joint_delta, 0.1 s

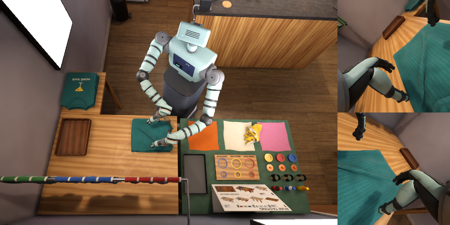R joints 84 7 -89 73 87 -113 159, 482 59 118, 0 0 -100, 82 -57 1, 70, tips 13 -2 104, 17 81 105, 3 80 105. L joints 46 34 -28 71 79 -73 3, 596 198 116, 0 0 -100, -76 64 0, 70, tips 13 2 104, 18 -80 105, 3 -81 105. Torso joints 316. Base. Camera 803 391 1495, -31 -20 -93, -63 78 4

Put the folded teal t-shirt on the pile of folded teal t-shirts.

R497506501501495506493501t500500500i500500500m500500500 L507494497490497500499501t500500500i500500500m500500500 B478526491
